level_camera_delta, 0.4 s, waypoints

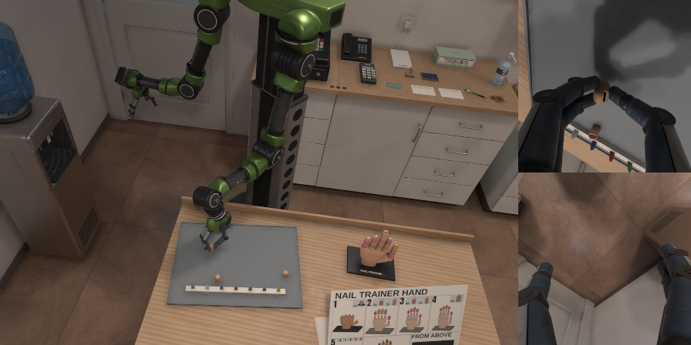R -530 1319 1740, 0 100 0, -72 0 -69, 126, tips 0 -75 146, 12 74 147, -12 74 147. L -98 1282 872, -21 94 -26, 89 30 34, 8, tips 0 12 144, 12 -14 146, -12 -14 146. Base. Camera 2182, 4 71 70, 100 -6 0

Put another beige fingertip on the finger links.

R500500500500500500500 L496499491513401531492t500487494i500512495m500513495 B500500500
